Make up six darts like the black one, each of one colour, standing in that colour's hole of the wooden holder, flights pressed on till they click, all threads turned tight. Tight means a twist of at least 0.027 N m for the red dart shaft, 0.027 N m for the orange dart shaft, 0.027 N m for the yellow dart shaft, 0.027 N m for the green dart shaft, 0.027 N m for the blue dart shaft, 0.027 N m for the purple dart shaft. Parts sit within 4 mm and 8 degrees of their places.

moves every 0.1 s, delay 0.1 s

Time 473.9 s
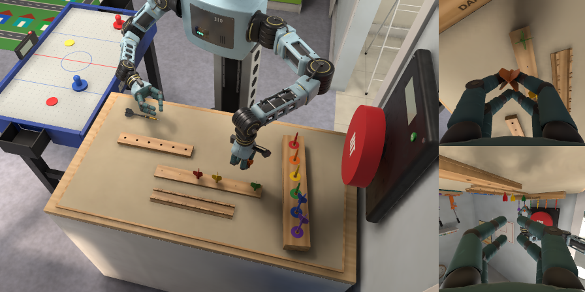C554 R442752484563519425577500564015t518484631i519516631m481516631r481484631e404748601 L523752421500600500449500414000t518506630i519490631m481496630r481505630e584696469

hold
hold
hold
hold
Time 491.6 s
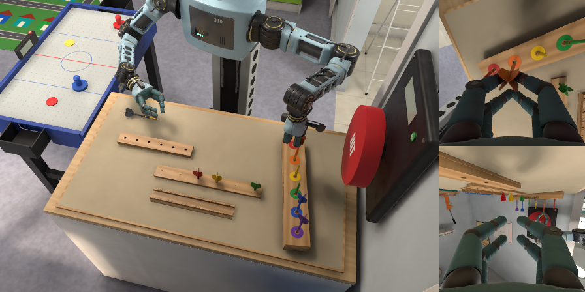C554 R443752482565519426575500566015t518484631i519516631m481516631r481484631e402749599 L567739435512599505459509409000t519506629i519490631m481496630r481505630e608699490

L502500490500432500500e493498491
Re501501500 L505500491500431499500e496499495
L507499492500431499500
L509499493500430500500
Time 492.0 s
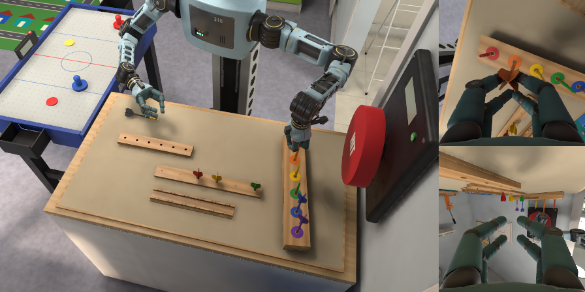C554 R443752482565519426575500566015t518484631i519516631m481516631r481484631e402748599 L567739431505599512534510406000t519506629i519490631m481496630r481505630e606698488

L510499495500430500500
L511499497500430500500
L511499500500431500500
L512499502500431500500
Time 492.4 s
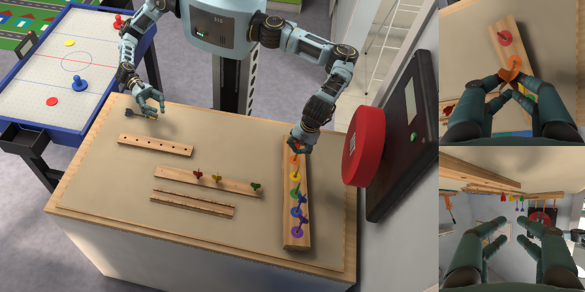C554 R443752482565519426575500566015t518484631i519516631m481516631r481484631e402748599 L570739429494599513592510461000t519505629i519490631m481496630r481505630e607698489

L511499504500431500500e513502519
Re499502499 L510499507500430500500e513505521
L509498509500430500500
L507498511500430501500
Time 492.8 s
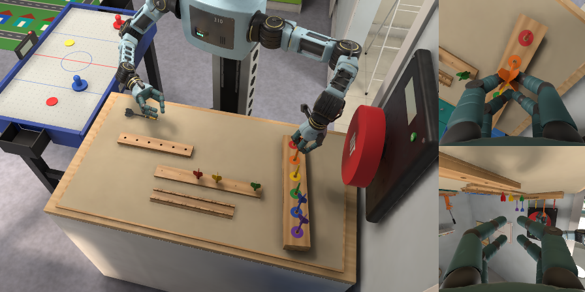C554 R443752482565519426575500566015t518484631i519516631m481516631r481484631e402749599 L574740429487599505591510541000t519505629i519490631m481496630r481505630e611698496

L505499512501430501500
L503500513501430501500
L500499513500430500500e508501517
L498499513500431500500e506502513
